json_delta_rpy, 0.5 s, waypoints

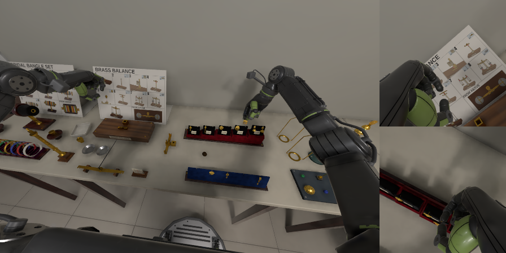R 559 -208 129, -65 28 -70, 74 3 -67, 0, tips 18 35 106, 19 54 108, 6 44 71, -10 40 63, -21 40 57. L 503 413 270, 37 -7 -93, -91 17 -37, 6, tips 18 -32 106, 18 -63 108, 6 -43 74, -10 -40 66, -22 -40 59. Base. Camera 103 11 553, 68 7 -73, 11 -99 0

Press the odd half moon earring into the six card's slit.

{"right": {"position": {"x": -3.8, "y": -2.4, "z": -12.0}, "rotation": {"roll": -0.1, "pitch": -0.3, "yaw": -0.1}, "thumb": {"thumb_x": 0.2, "thumb_y": 0.6, "thumb_z": 0.3}, "index": {"index_x": 0.2, "index_y": -1.4, "index_z": -0.8}, "middle": {"middle_x": -0.1, "middle_y": 0.0, "middle_z": -0.1}, "ring": {"ring_x": -0.1, "ring_y": 0.1, "ring_z": 0.5}, "little": {"little_x": 0.5, "little_y": 0.2, "little_z": 0.6}}, "left": {"position": {"x": -0.7, "y": -0.9, "z": 0.4}, "rotation": {"roll": 0.0, "pitch": -0.1, "yaw": 0.0}, "grip": 0.07, "thumb": {"thumb_x": -0.1, "thumb_y": -0.2, "thumb_z": 0.0}, "index": {"index_x": -0.1, "index_y": 0.2, "index_z": -0.1}, "middle": {"middle_x": -0.1, "middle_y": -0.3, "middle_z": -0.4}, "ring": {"ring_x": 0.0, "ring_y": -0.2, "ring_z": -0.7}, "little": {"little_x": 1.0, "little_y": 0.1, "little_z": -0.8}}, "base": {"forward": 0.1, "left": 0.4, "turn_left": 0.0}}
